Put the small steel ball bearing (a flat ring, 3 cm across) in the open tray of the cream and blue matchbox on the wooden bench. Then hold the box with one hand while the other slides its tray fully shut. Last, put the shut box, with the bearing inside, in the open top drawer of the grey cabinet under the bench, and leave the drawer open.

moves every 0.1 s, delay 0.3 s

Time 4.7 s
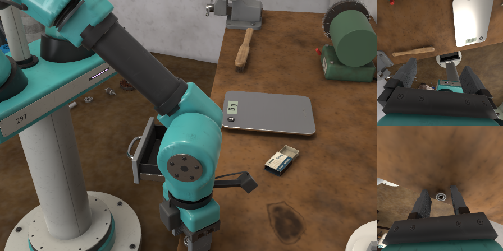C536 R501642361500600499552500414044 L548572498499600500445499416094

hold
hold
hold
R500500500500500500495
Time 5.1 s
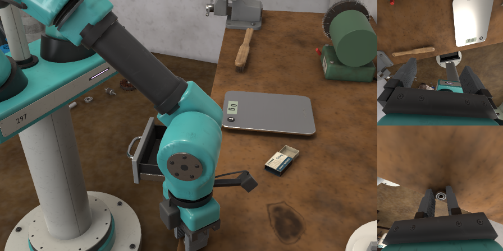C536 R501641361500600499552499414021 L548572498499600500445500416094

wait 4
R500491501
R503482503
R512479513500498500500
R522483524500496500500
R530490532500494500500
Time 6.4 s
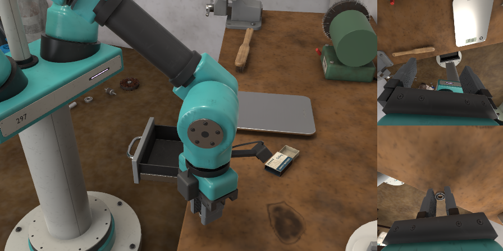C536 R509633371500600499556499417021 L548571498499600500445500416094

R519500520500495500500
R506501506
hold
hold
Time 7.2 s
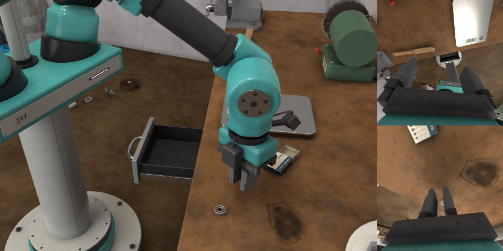C536 R525633388500600500566500425016 L549572498499600500445499416094

R482508486
R488507490
R494506495
R497505498
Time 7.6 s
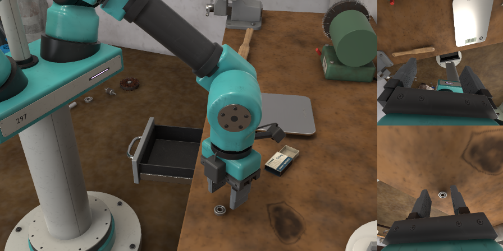C536 R517636381500600500566500425044 L549572498499600500445499416094

R499503500
hold
hold
R500502500
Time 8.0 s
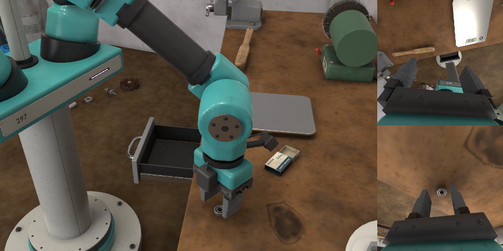C536 R514638379500600500566500425044 L548572498499600500445499416094

R500504499
R500505499501500499500
R500505499
R501506500
R501506500
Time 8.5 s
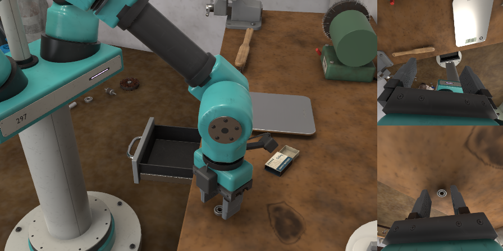C536 R514639379500600500566500425044 L549572498499600500445499416094

R500505500
R500504500
R500500500
hold
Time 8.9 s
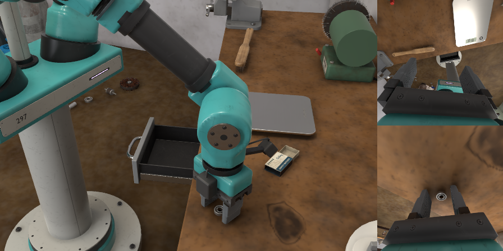C536 R514642379501600501566500425044 L549572498499600500445499416094

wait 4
R500499500
R500498500500500500473
hold
hold
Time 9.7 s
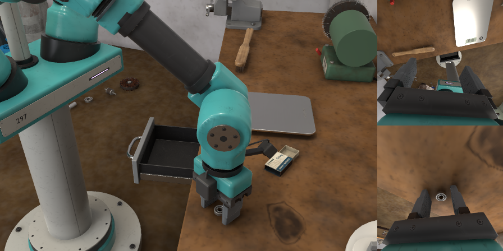C536 R514642379501600501566500425044 L549572498499600500445499416094

hold
hold
hold
hold
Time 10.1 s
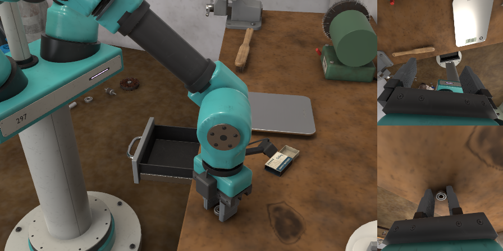C536 R514641379501600501566500425024 L549572498499600500445499416094

R500500500500500500496
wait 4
R501491501
R503482504
R513479513500498500500
R523483523500497501500
R530491531500496501500
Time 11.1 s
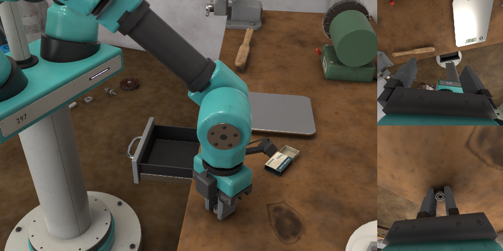C536 R514640379501600501566500425020 L549572498499600500445500416094

R534497534500495500500
R536500536499494500500
R536500536499495500500
R536500536500495500500
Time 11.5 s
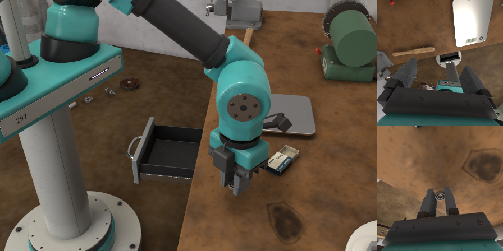C536 R523633388500600500569500428020 L548572498499600500445500416094

R535500535500495500500
R533501533500495500500
R529502529500495499500
R522503522
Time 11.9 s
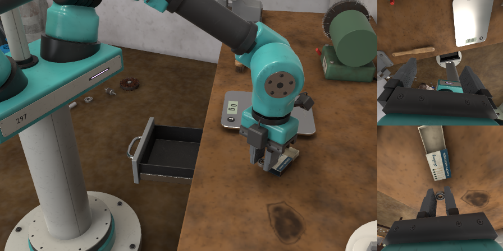C536 R539633404499600500575500434020 L548572498499600500445500416094

R513503513500499500500
R507505507
R503505503
R501503501
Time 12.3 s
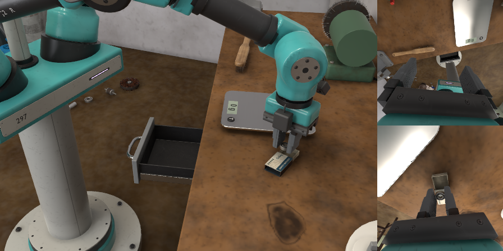C536 R551633417500600499579500439020 L548572498499600500445500416094

hold
hold
R500504498
R501507498501500499500
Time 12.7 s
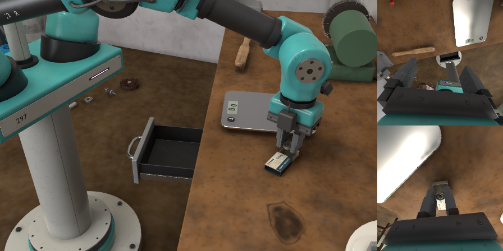C536 R553635419500600499579500439020 L549572498499600500445500416094

R501507499
R500505499
hold
R500502500500501500510
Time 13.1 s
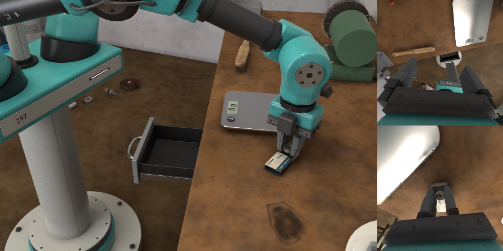C536 R553637418500600500579500439020 L548572498499600500445500416094

hold
hold
hold
R499500500
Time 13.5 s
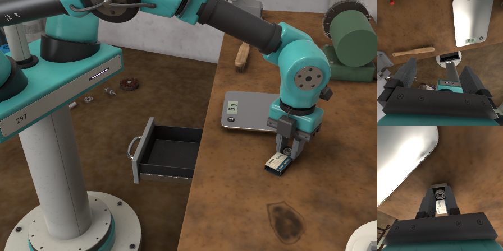C536 R553638418500600500579500438027 L548572498499600500445499416094

R497496497
R494493493500500500517
R489494487
R486497483
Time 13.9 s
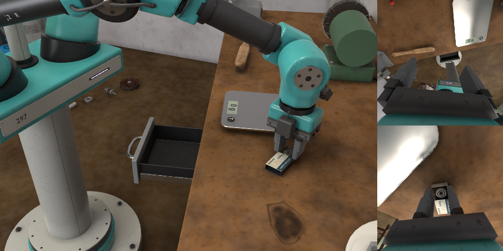C536 R553638418500600500579500438030 L549572498499600500445499416094

R487499485
R490499489
R494500493
R496500495
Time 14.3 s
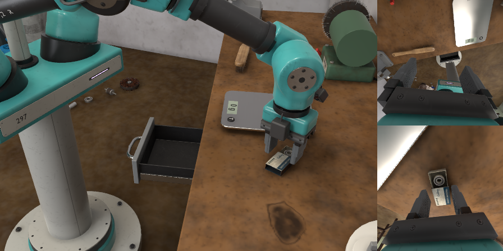C536 R548636412501600500579500438047 L549572498499600500445499416094

hold
hold
hold
R501507499
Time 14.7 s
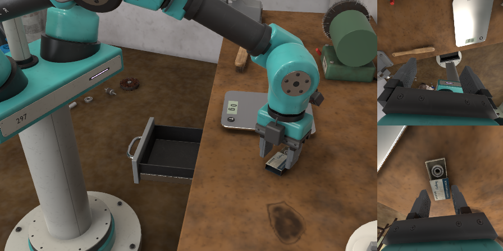C536 R546636409501600500579500438047 L548572498499600500445499416094

R502512498500501501500
R501512499
R501508500
R500507500
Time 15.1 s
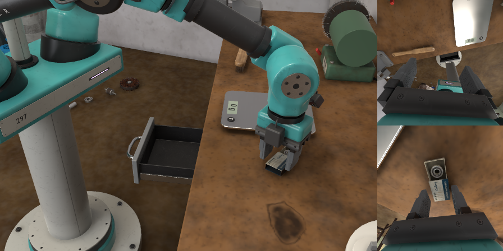C536 R546638409500600500579500438047 L549572498499600500445500416094

R500504500
hold
R500500500500500500485
hold
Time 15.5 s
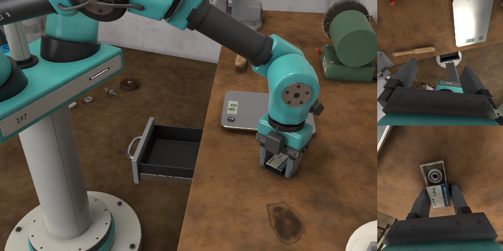C536 R546641409500600500578500438047 L548572498499600500445500416094

hold
hold
L500501500499500500460
R500496500500500500495 L499504500497500501460
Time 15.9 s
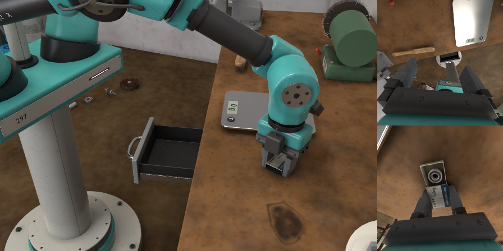C536 R546641409500600500578500438036 L549572498499600500445500416094

R499490501 L497507500494499503460
R499483502500499500500 L495512499490498505460
R498479504500498500500 L494516499486498507460
R497474508500496500500 L494518499484498508460
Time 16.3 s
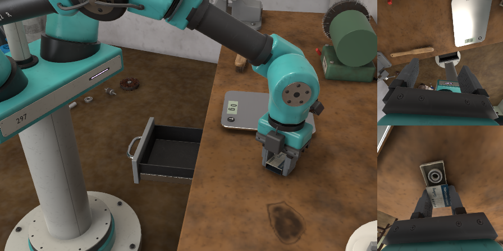C536 R546640409500600500578500438036 L548573498498600497446496416080

R496470513500494500500 L493518499483498508460
R493471518500494500500 L493518499483497508460
R491475521500494500500 L493517499484497508460
R490479525500494500500 L493518499484498508500
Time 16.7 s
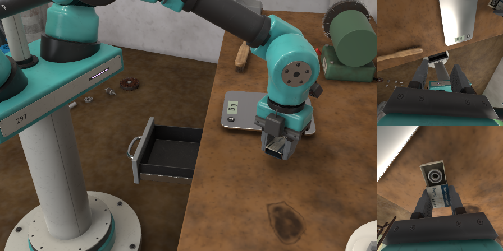C536 R545630412500600500581500441036 L546580497488596475450473418044

R489484528500494501500 L494518499484498508500
R488488531500494501500 L494517500483498508500
R487491532500494500500 L493517500483498508500
R487492532500494500500 L493517500484497508500
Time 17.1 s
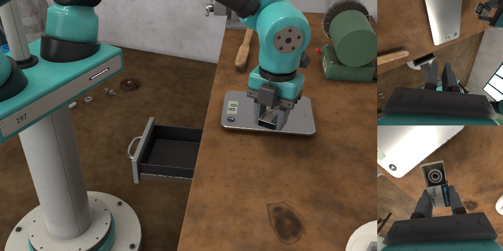C536 R541620421500600500586500449036 L542588497479585452458448426008

R487493531501494500500 L494517500484497508500
R487493532501494500500 L494516500483498508500
R487492532500494500500 L493516499483498508500
R487493532500494501500 L493516497484498508500
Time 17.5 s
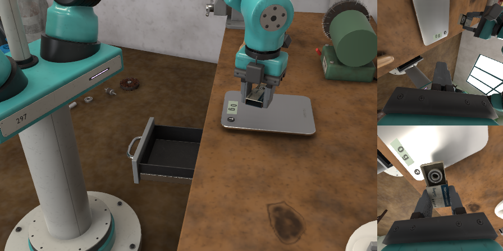C536 R536616435500600499590500457036 L540595496472568432468426440000

R488493531500495500500 L493516495484498508500
R489493529500496500500 L492514493483498508500
R489494526500496500500 L492512491483498508500
R492495520 L492510487484498508500
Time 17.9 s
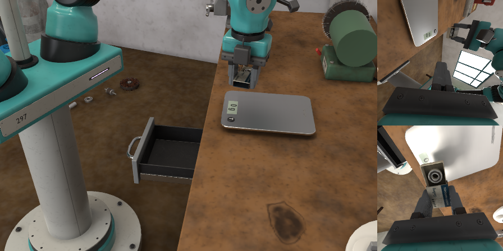C536 R530613450500600500594500466036 L537602495468545416480411460000

R494496515 L492507484484497508500
R496498510 L493504484484497507500
R497499507 L494502484486498507500
R498499505 L494501483491499504500
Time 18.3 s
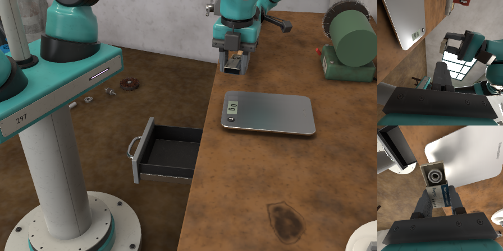C536 R526610460500600499595500470036 L533607491467519407492402483000

R499499504 L494500483
L495500487
R499500500 L497500492
hold
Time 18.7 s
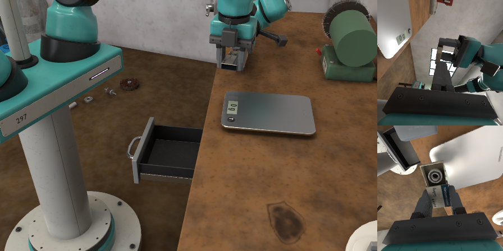C536 R525610463500600499595500470036 L530608483469500405500400500000

hold
hold
L499501499
L498502497
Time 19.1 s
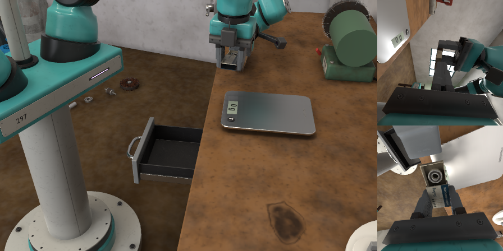C536 R524610463500600499595500470036 L529608480469500405499400500000

L498502495
L498501495
L498501495
L498501495
L499500495
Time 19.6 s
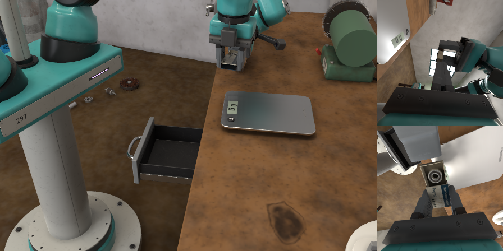C536 R524610463500600499595500470036 L529609479469500405499400500000

L499500495
L498500495
L498500494
L498500494
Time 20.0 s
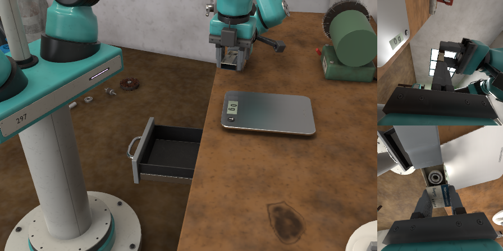C536 R524610463500600499595500470036 L528609477469500405500400500000

L498500495
L498500495
L499500495
L499500495
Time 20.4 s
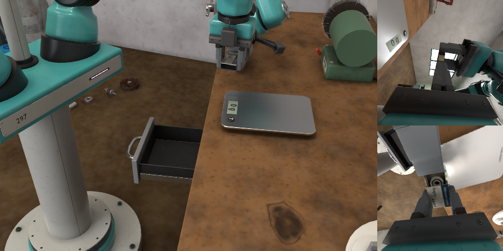C536 R524610463500600499595500470036 L527609474469500405499400500000

L498500494
L498500494
L498500495
L498500495
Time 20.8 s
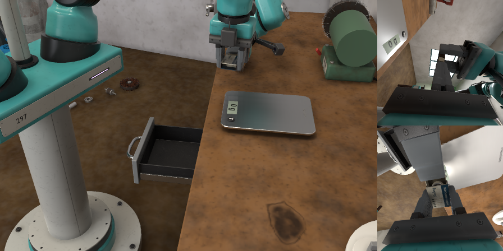C536 R524610463500600499595500470036 L527609472469500405499400500000

L498500495
L499500495
L498500494
R500500500 L500500500
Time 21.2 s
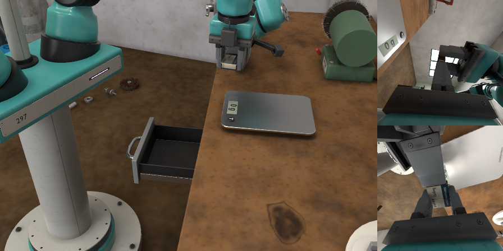C536 R524610463500600499595500470036 L526609470469500405499400500000

hold
hold
L500500500
hold
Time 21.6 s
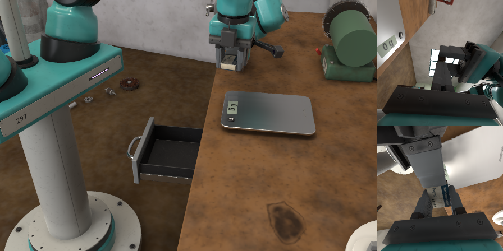C536 R524610463500600499595500470036 L525609469469500405499400500000

hold
R496500505 L504500514
R491501511 L509499529
R484502518 L509494541500499501500
R478503523 L507488547500499501540
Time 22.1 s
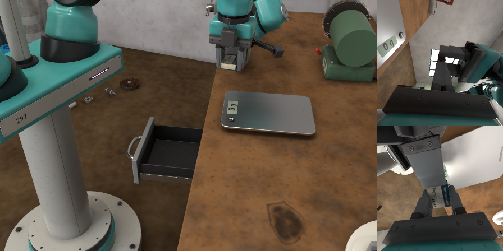C536 R524610463500600500595500470036 L526609470469500405499400500000

R472504531 L502481549500499500540
R467505535 L497477546500499500540
R465508538 L495477540500499500540
R465512538 L496481531500499500540
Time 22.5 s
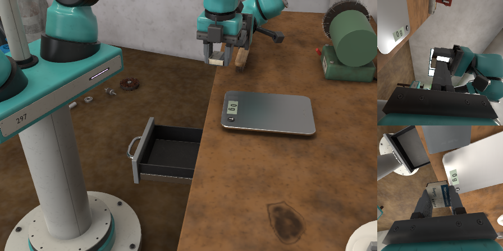C536 R516611472500600499595500470036 L529605489471500404500400500002

R466519537 L498487521500500500535
R469527534 L499492513
R474537528 L499495508
R479544522 L499496505
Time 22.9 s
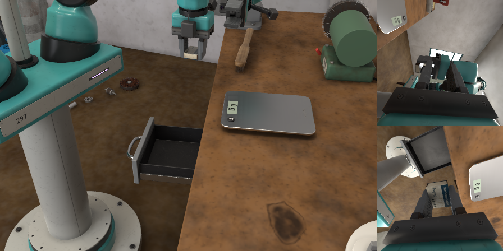C536 R501615489501600499595499470036 L528596505473500404500400500038

R486549515
R491551510 L500500501
R496554505500500500500
R499554501
